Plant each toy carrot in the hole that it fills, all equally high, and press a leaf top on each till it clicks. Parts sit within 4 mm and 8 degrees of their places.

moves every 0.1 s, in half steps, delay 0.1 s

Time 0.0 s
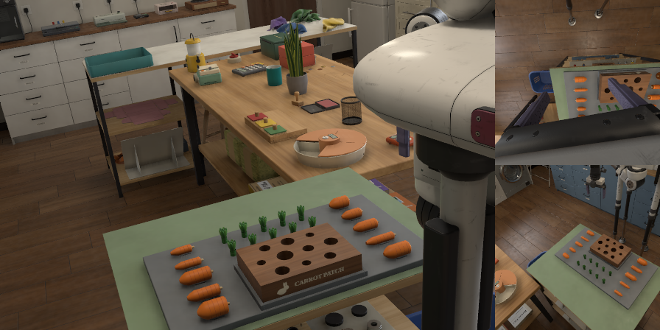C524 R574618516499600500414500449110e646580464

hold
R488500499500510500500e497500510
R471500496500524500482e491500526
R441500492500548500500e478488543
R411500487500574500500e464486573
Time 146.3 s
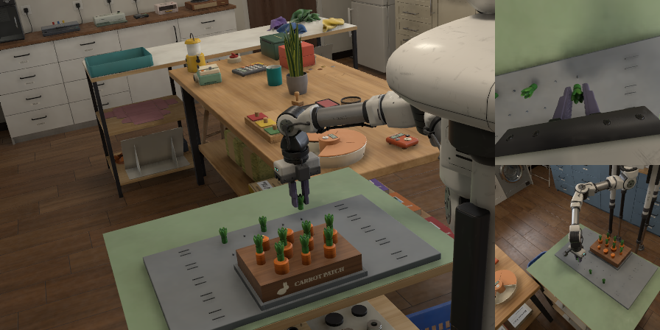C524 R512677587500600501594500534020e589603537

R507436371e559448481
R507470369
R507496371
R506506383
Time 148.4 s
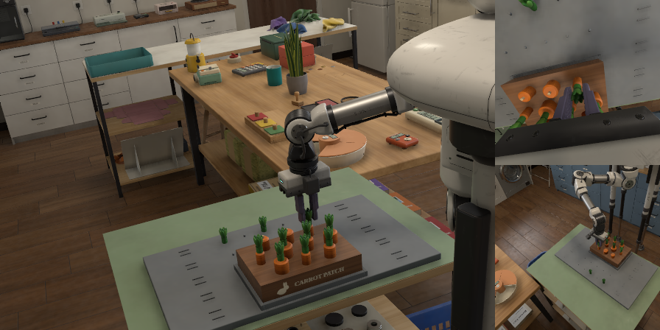C524 R514671548500600501594500535020e601595533

R500502500
R500500500
hold
hold
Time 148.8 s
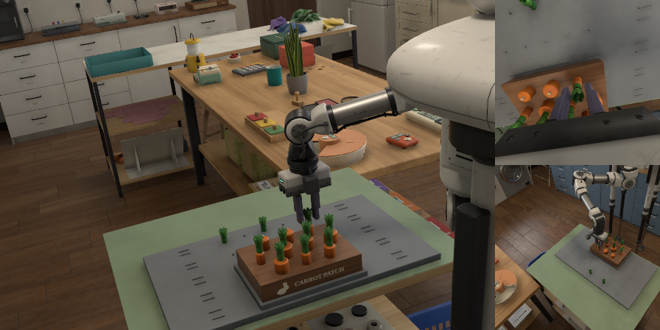C524 R514671548500600499594500535032e601595533

R500496500
R500488500
R500478500
R499464502
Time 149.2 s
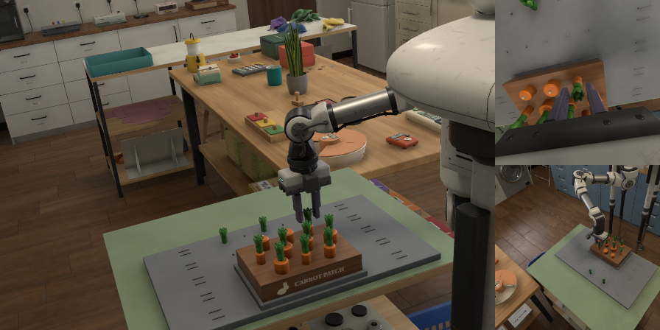C524 R514669548500600499594501535032e602594533

R495456506
R480464525
R460484548
R439504574501500498500
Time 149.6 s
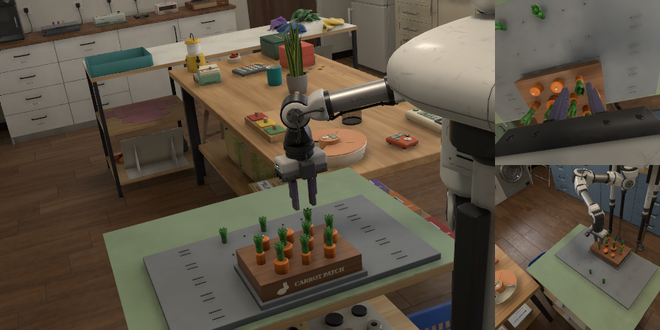C524 R510662553500600499594501535032e598592533

R426522592
R418550599
R418576599502500501500
R426584592
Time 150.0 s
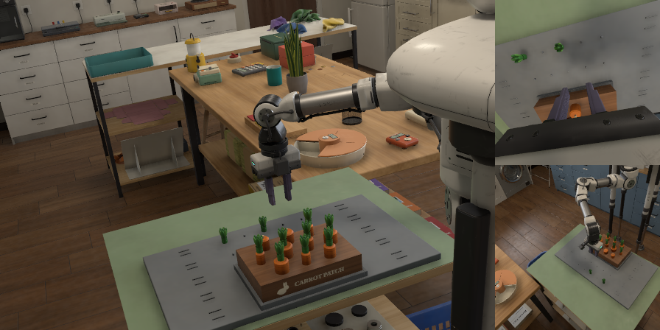C524 R495671572500600499594500535032e577601537

R436576577
R459550549
R481528523
R496508509
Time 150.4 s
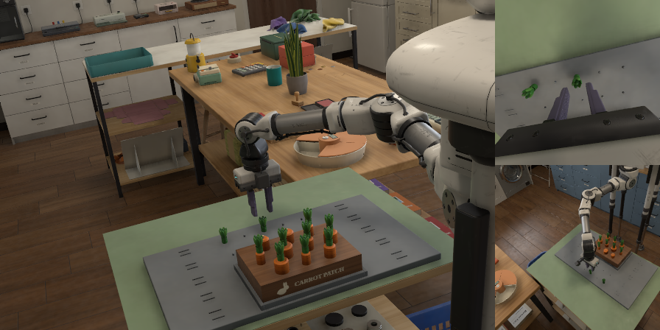C524 R486682582500600499594500534032e563610537

hold
hold
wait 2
R500514500
R500528500
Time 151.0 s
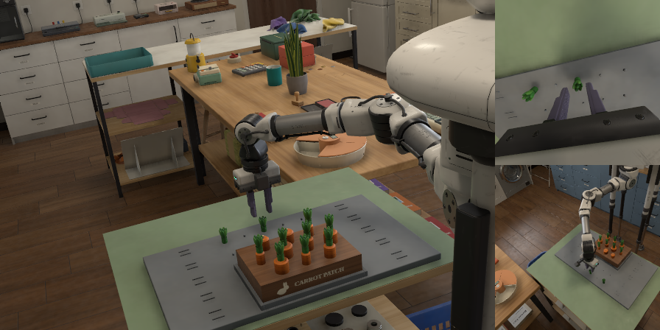C524 R486683583500600500594500534032e563611537

R501540498
R500538500
R500532500
R500522500502500501484
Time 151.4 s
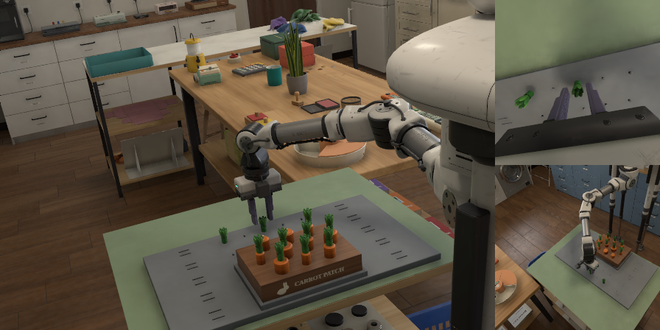C524 R486690583500600499594500534032e562615537

R500512500
R502506501
hold
hold
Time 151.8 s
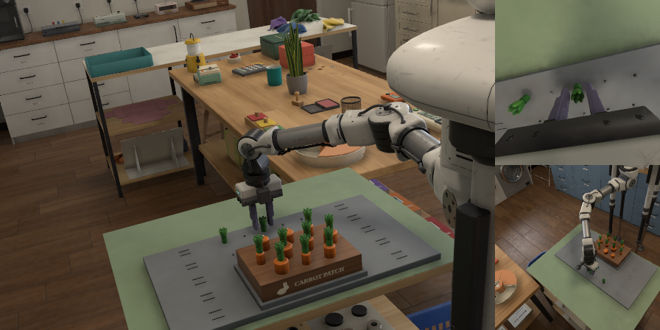C524 R486692583500600500594500534021e563615538

R500502500500500500492
hold
hold
R500502500498500499504
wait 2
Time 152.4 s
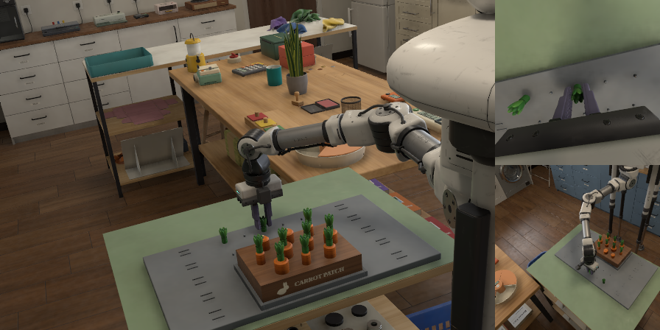C524 R486692583500600500594500534020e562615537

R500484500
R501464496
R503430485
R512408467
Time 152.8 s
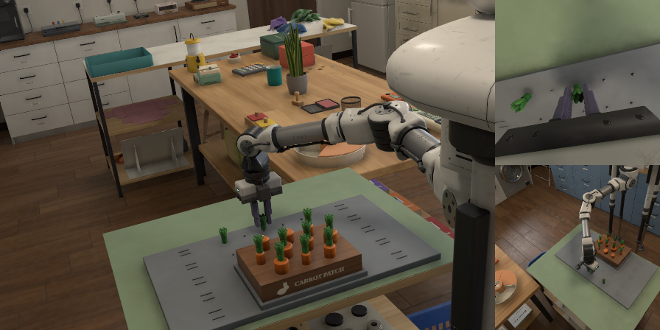C524 R486688582500600500594500534020e564611538

R526396434
R536404403
R544434386
R544466381
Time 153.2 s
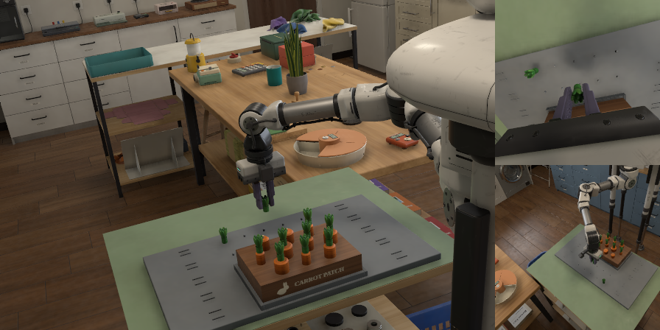C524 R491668568499600501594500535020e578597537

R542494385e560478492
R537506396
R526508427
R514504461
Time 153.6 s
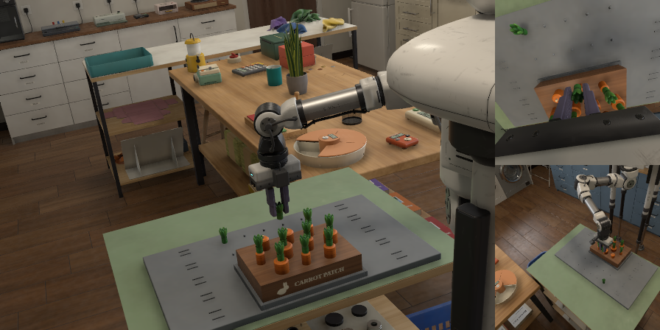C524 R499666546500600501594500535020e589593535

R506502485
R501502496
hold
hold
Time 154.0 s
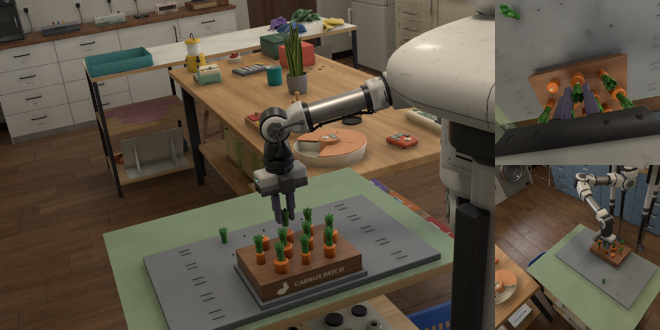C524 R500667543500600500594500535020e589593535

hold
R500504500
R502510501
R502516501
R500518500
R500518500
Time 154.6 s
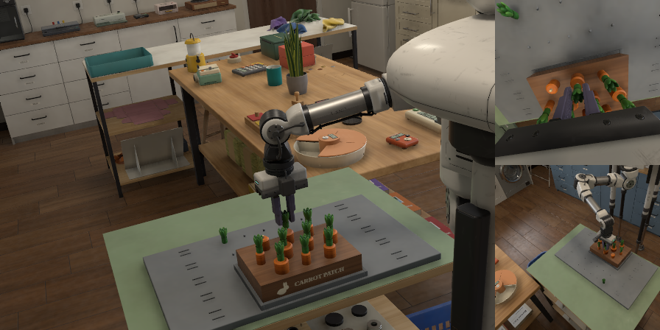C524 R500669543500600500594500535020e589594535

R500514500
R499510502
R498508499
R498508499
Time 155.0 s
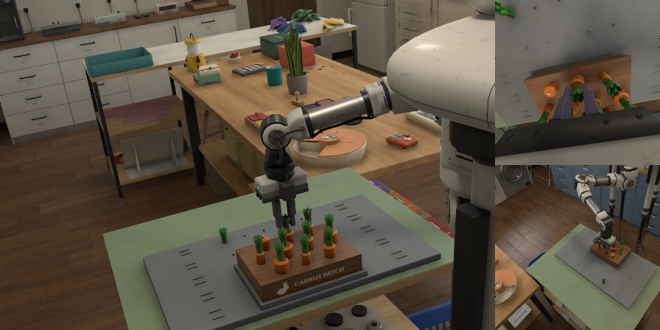C524 R500671544500600500594500535020e589595536

hold
hold
R500504500498500499512
R500502500
hold
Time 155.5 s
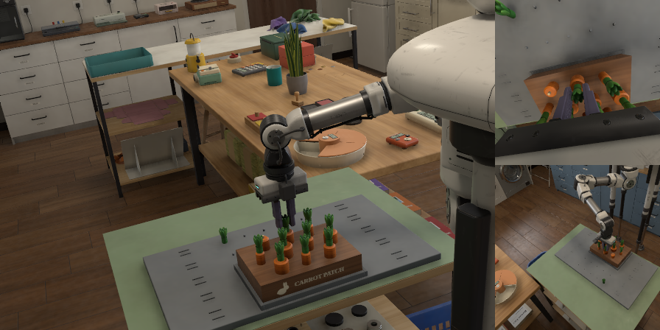C524 R500671543500600500594500535020e588595536

R500500500
hold
R500496500
R500490500
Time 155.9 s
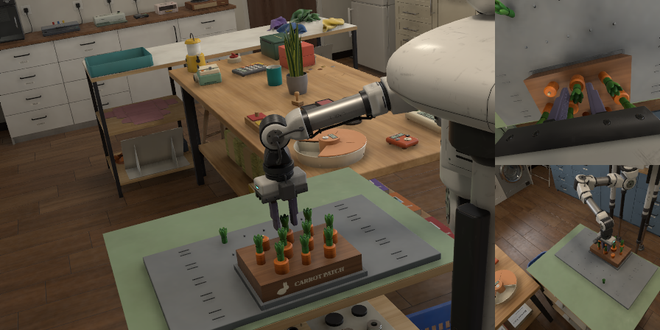C524 R500671543501600500594500535032e588595536

R500480500
R500464500
R500454500
R494464505
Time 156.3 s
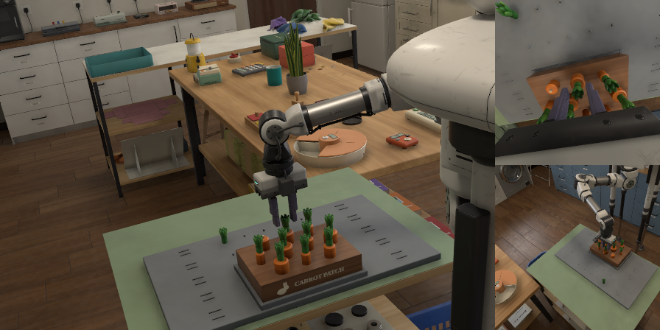C524 R500666543500600500594500535032e589592535

R481482513
R452496535
R424502556
R404510571502500501500
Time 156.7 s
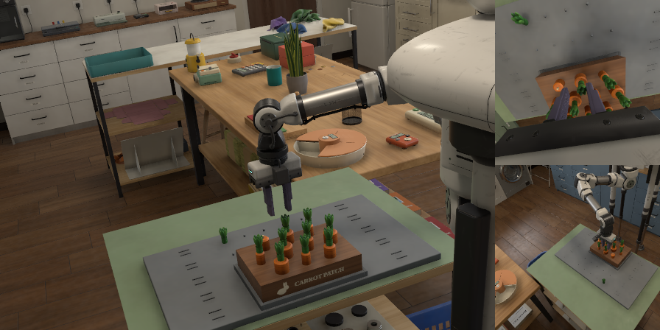C524 R494662548501600499594500535032e580593536

R396524575
R393552578
R393578578
R405586572
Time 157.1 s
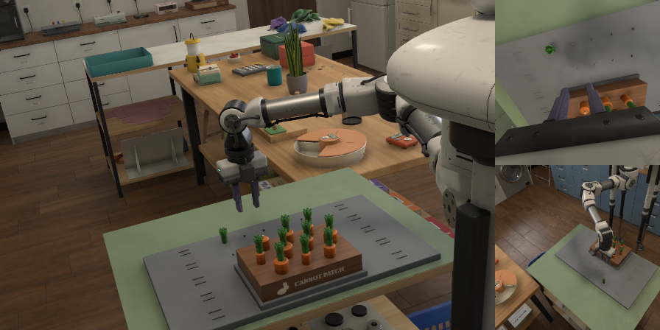C524 R474669563501600499594500534032e556603535

R422574559
R451548536
R478526516
R495508506
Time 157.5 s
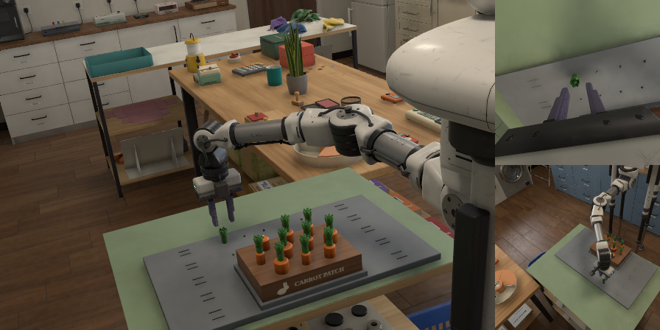C524 R460682573501600499594500534032e539613530

R499504502
hold
hold
hold
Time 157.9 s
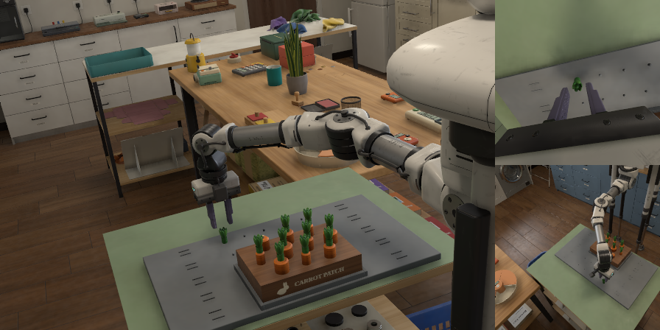C524 R460683573500600500594500534032e539613530

R500512500
R500526500
R500540497
R498540499502500501500
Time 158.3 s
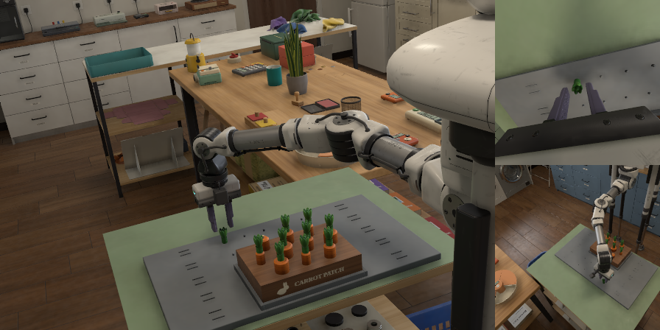C524 R460687573500600500594500534032e539616530

R500534500
R502524501500500500484
R500512500
R500506500
